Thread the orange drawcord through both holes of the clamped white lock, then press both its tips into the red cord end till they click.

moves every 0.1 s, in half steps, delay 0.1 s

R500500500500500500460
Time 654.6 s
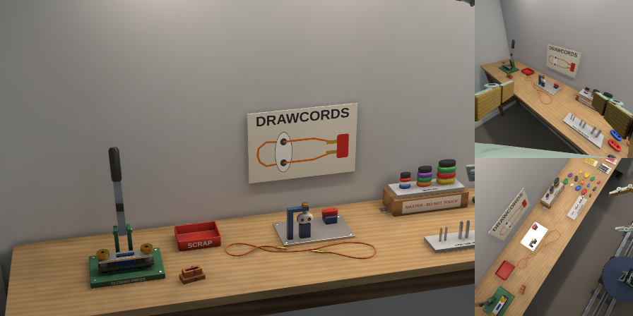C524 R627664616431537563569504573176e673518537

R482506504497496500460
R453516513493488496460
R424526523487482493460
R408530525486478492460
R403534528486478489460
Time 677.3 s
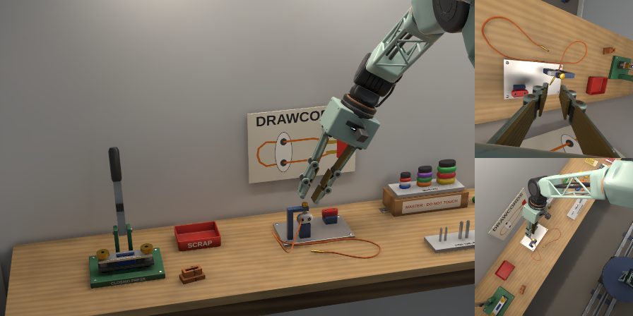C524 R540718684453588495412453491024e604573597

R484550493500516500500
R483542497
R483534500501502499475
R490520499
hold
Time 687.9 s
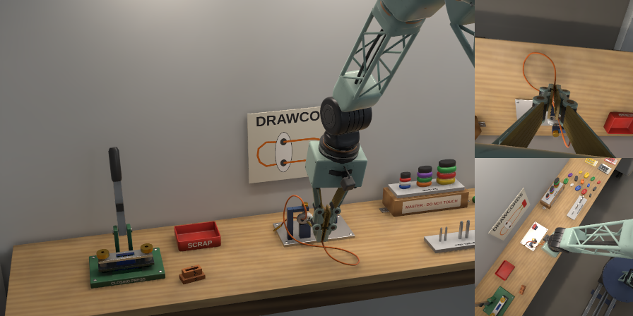C524 R543724650489597520402492485003e586548569

R501502499499500507500
R503502500496502516500
R504502501496500521500
R504502501496500521500
R504504501496500521500
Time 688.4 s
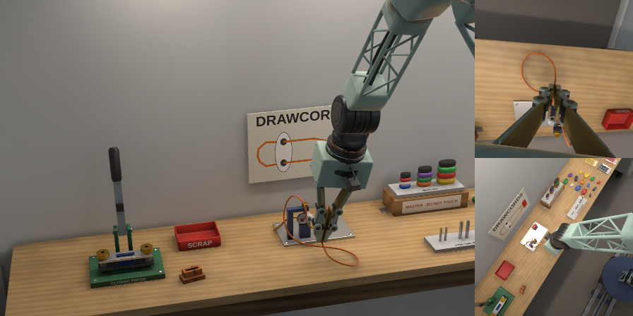C524 R544725650479596518403482485003e592548572

R504504501495500520500
R504504501493500524500
R503504500493500527500
R503504503493500530500
R504504501492500531500
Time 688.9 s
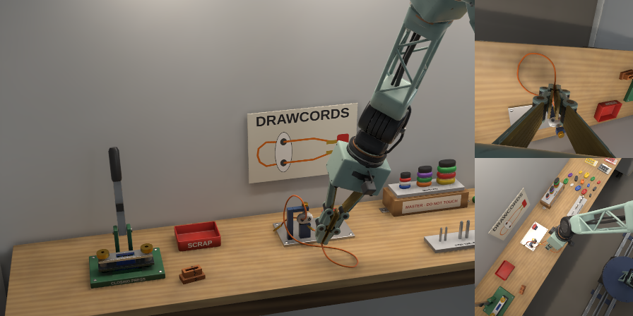C524 R545726650463592514407464487003e599550576

R506502503493500527500
hold
hold
hold
hold
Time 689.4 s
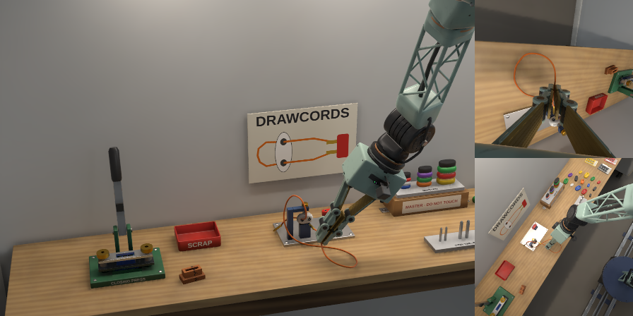C524 R545726650448585511415449489003e607554583

hold
hold
hold
hold
hold
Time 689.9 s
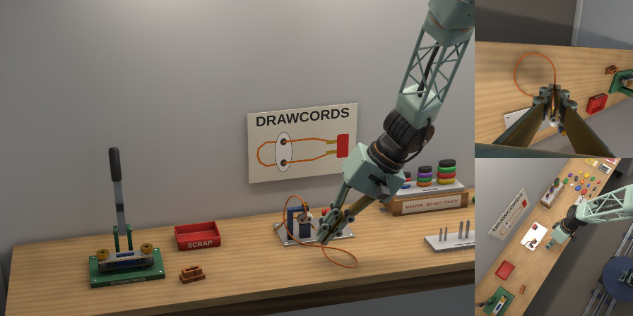C524 R545726650448585511415449489003e606554582

hold
hold
hold
hold
hold
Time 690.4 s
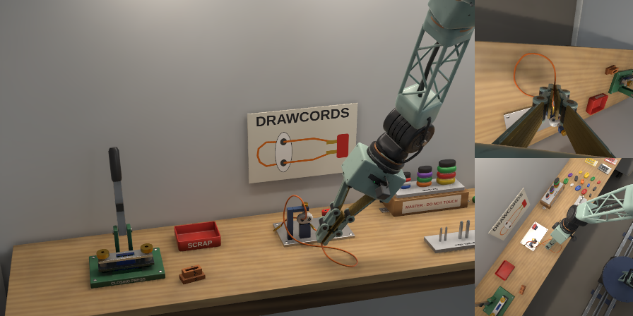C524 R545726650448585511415449489003e606554582

hold
hold
hold
hold
hold
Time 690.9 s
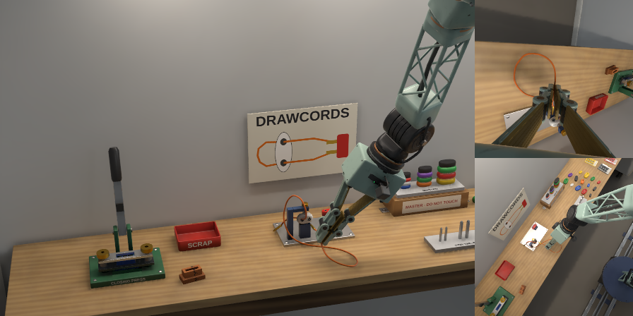C524 R545726650448585511415449489003e606554582

hold
hold
hold
hold
hold
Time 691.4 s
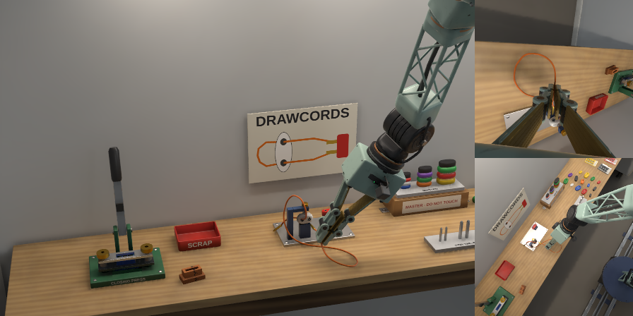C524 R545726650448585511415449489003e606554582

hold
hold
hold
hold
hold
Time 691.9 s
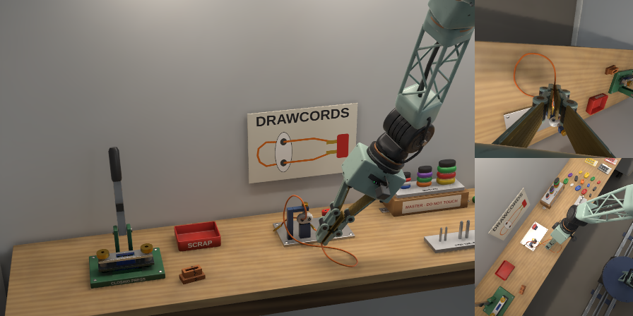C524 R545726650448585511415449489003e606554582

hold
hold
hold
hold
hold
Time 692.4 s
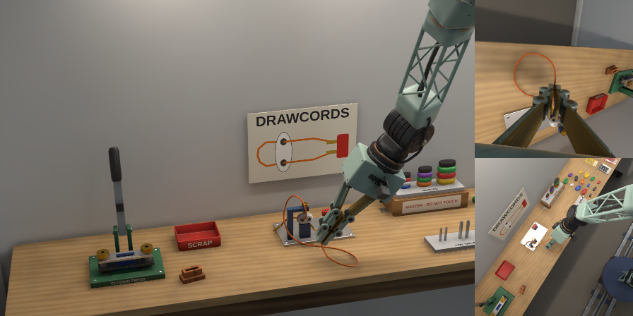C524 R545726650448585511415449489003e606554582

hold
hold
hold
hold
hold
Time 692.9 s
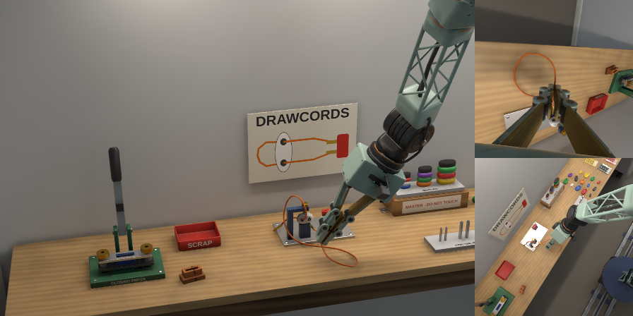C524 R545726650448585511415449489003e606554582

hold
hold
hold
hold
hold
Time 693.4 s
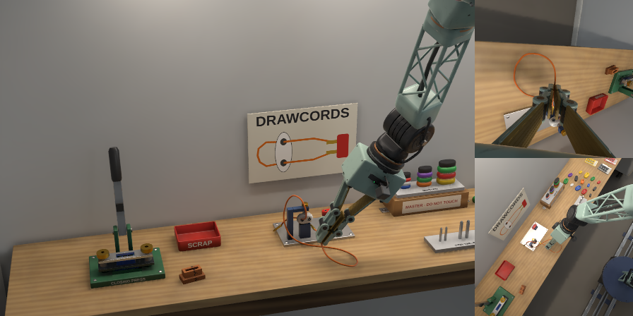C524 R545726650448585511415449489003e606554582

hold
hold
hold
hold
hold
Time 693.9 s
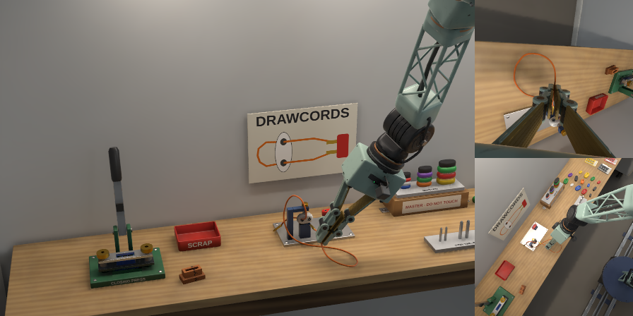C524 R545726650448585511415449489003e606554582

hold
hold
hold
hold
hold
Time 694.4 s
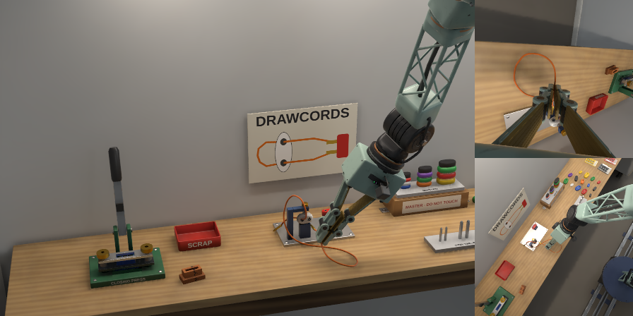C524 R545726650448585511415449489003e606554582

hold
hold
hold
hold
hold
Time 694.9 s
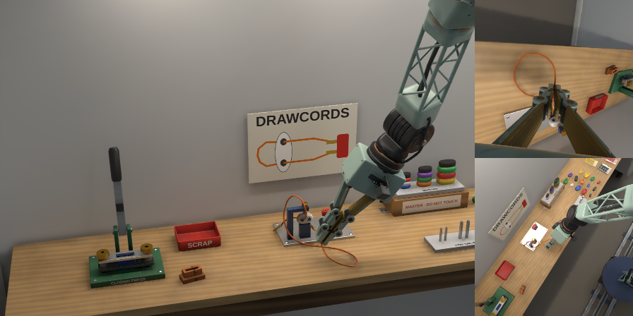C524 R545726650448585511415449489003e606554582

hold
hold
hold
hold
hold
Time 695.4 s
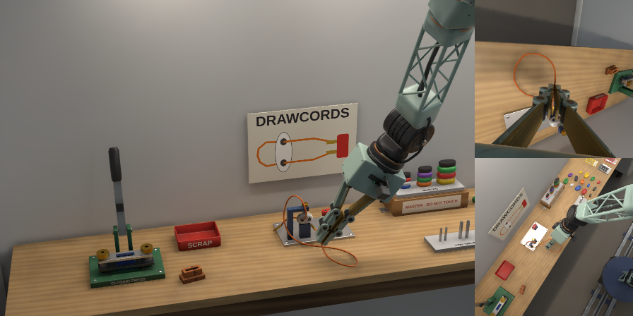C524 R545726650448585511415449489003e606554582

hold
hold
hold
hold
hold
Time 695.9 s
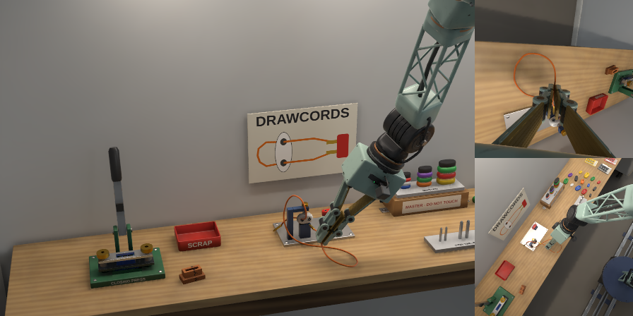C524 R545726650448585511415449489003e606554582

hold
hold
hold
hold
hold
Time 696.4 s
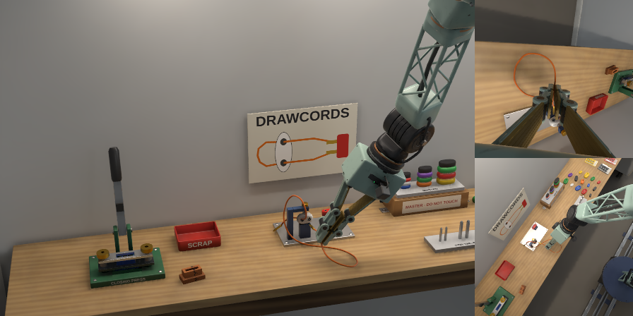C524 R545726650448585511415449489003e606554582

hold
hold
hold
hold
hold
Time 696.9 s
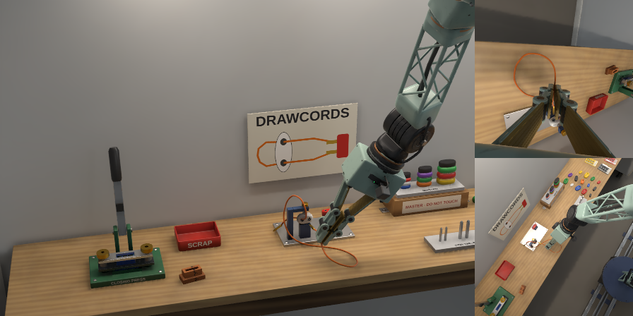C524 R545726650448585511415449489003e606554582

hold
hold
hold
hold
hold
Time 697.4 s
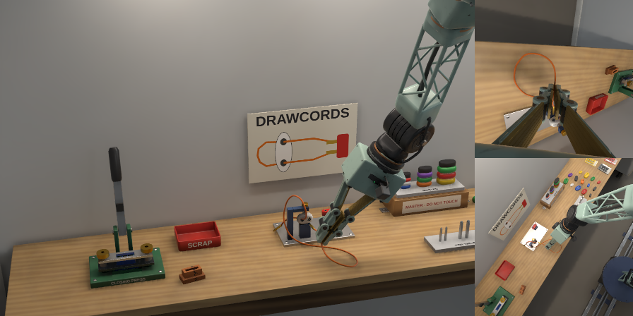C524 R545726650448585511415449489003e606554582

hold
hold
hold
hold
hold
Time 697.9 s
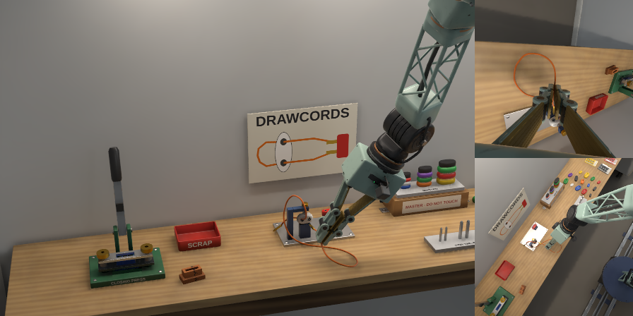C524 R545726650448585511415449489003e606554582

hold
hold
hold
hold
hold
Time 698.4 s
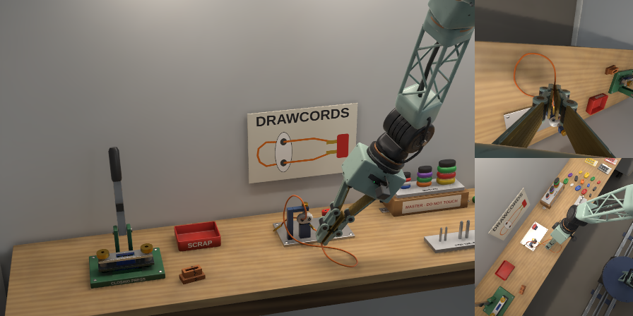C524 R545726650448585511415449489003e606554582

hold
hold
hold
hold
hold
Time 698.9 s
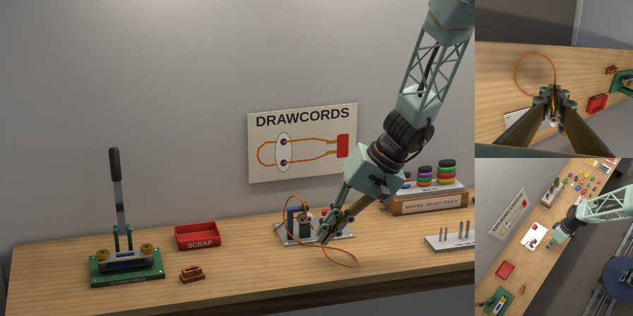C524 R545726650448585511415449489003e606554582

hold
hold
hold
hold
hold
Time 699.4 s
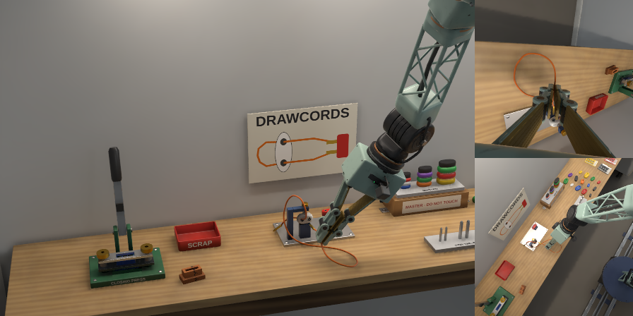C524 R545726650448585511415449489003e606554582

hold
hold
hold
hold
hold
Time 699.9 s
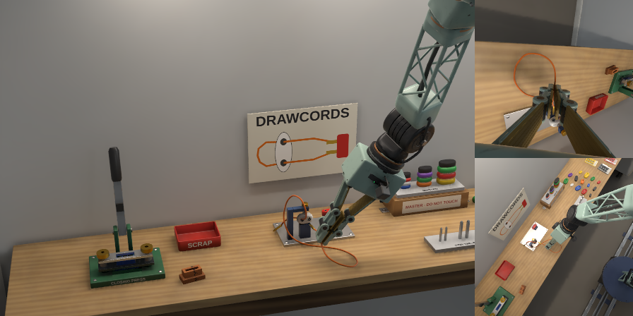C524 R545726650448585511415449489003e606554582

hold
hold
hold
hold
hold
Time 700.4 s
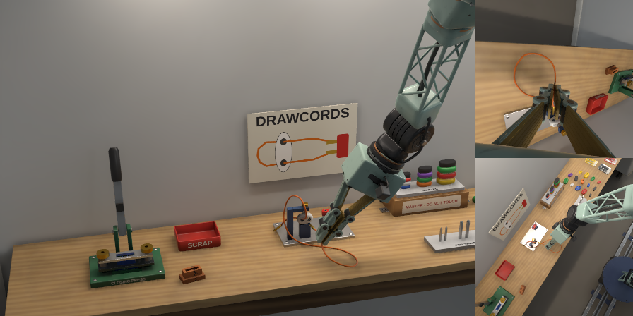C524 R545726650448585511415449489003e606554582

hold
hold
hold
hold
hold
hold
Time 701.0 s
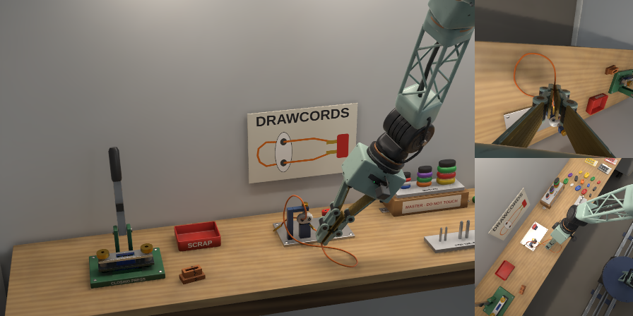C524 R545726650448585511415449489003e606554582

hold
hold
hold
hold
hold
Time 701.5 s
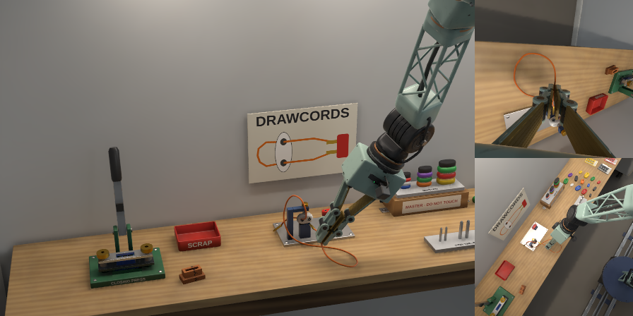C524 R545726650448585511415449489003e606554582

hold
hold
hold
hold
hold
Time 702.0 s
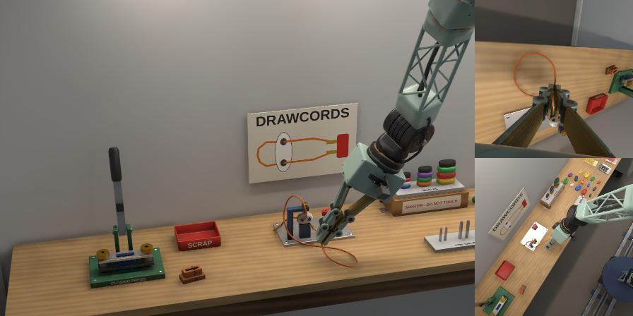C524 R545726650448585511415449489003e606554582

hold
hold
hold
hold
hold
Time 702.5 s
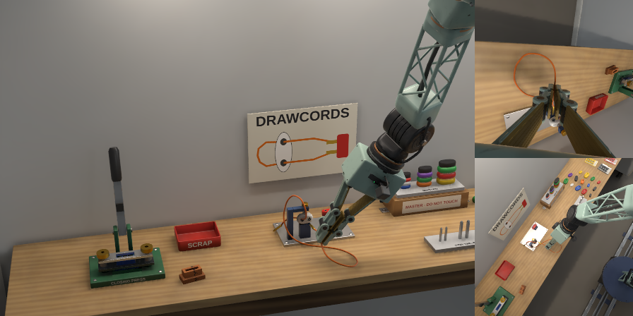C524 R545726650448585511415449489003e606554582

hold
hold
hold
hold
hold
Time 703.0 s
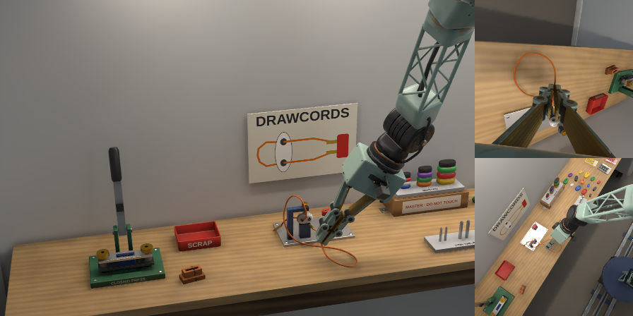C524 R545726650448585511415449489003e606554582

hold
hold
hold
hold
hold
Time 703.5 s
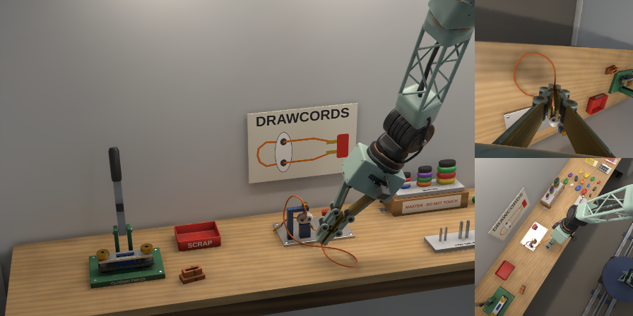C524 R545726650448585511415449489003e606554582

hold
hold
hold
hold
hold
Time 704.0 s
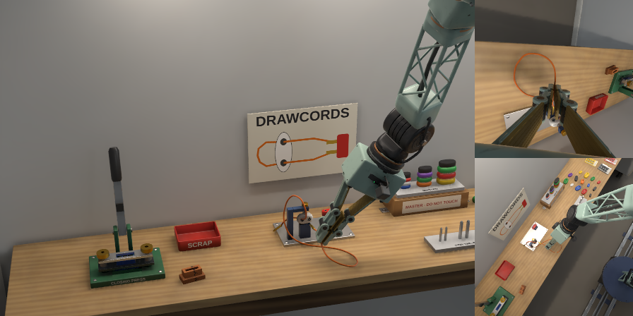C524 R545726650448585511415449489003e606554582

hold
hold
hold
hold
hold
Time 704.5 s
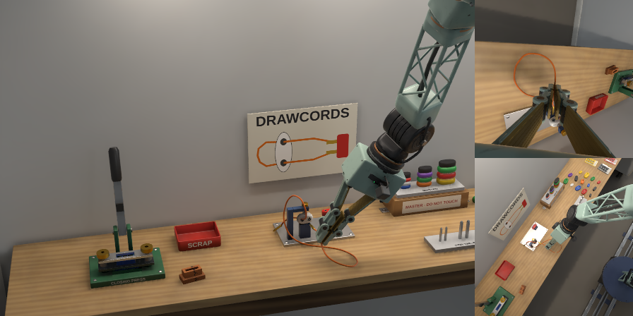C524 R545726650448585511415449489003e606554582

hold
hold
hold
hold
hold
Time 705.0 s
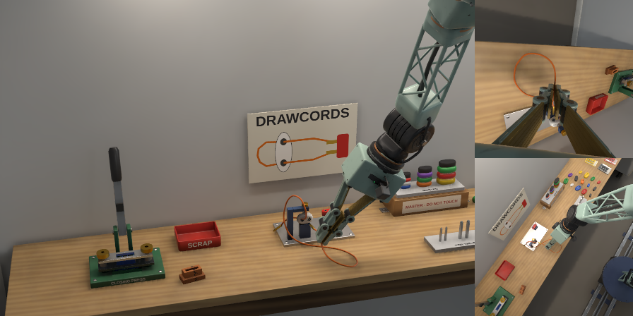C524 R545726650448585511415449489003e606554582

hold
hold
hold
hold
hold
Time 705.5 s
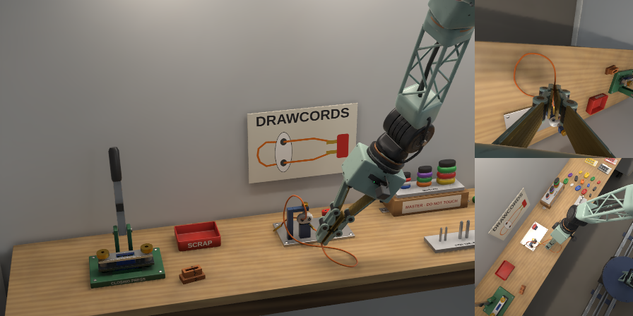C524 R545726650448585511415449489003e606554582

hold
hold
hold
hold
hold
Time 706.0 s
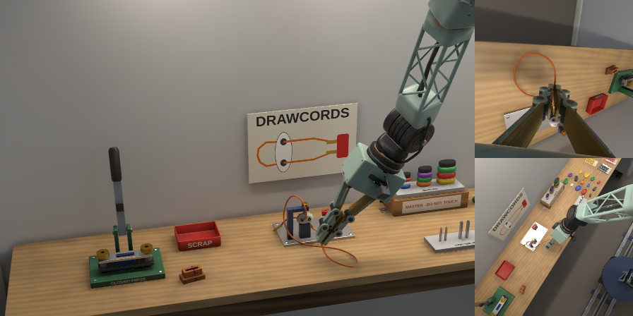C524 R545726650448585511415449489003e606554582

hold
R499494504
R500488508
R500488511
R499494510
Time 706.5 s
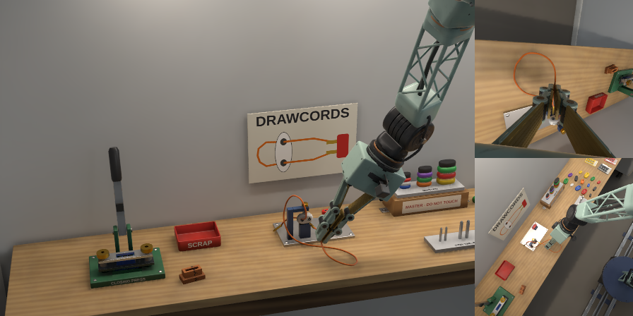C524 R545725651448585511415449489003e607553582

R499498510
R499498510
R497500509
R497502509
hold
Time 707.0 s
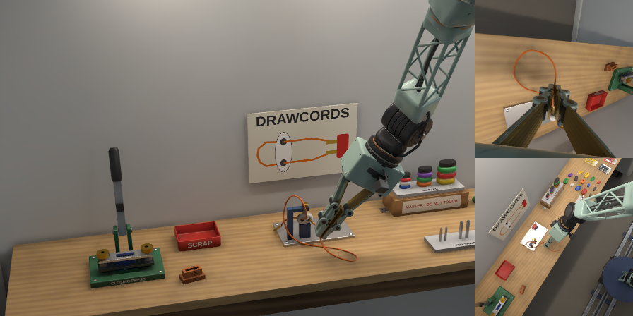C524 R545724654448585510415449489003e607554583

R499500501
hold
hold
hold
hold
